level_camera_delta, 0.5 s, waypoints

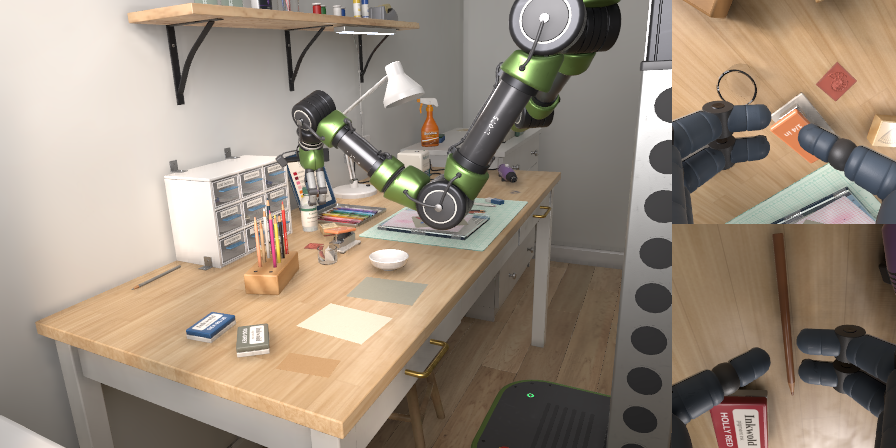R 522 416 2045, 0 100 0, 85 0 -53, 17, tips 0 -18 130, 12 16 130, -12 16 131. L -71 315 1255, 0 100 0, -23 0 97, 17, tips 0 18 130, 12 -17 131, -12 -16 130. Base. Camera 1188, -2 28 96, 100 6 0

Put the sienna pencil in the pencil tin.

R500527497500500500501t500500500i500500500m500500499 L500500500500500500501t500500500i500500500m500500500 B500500500
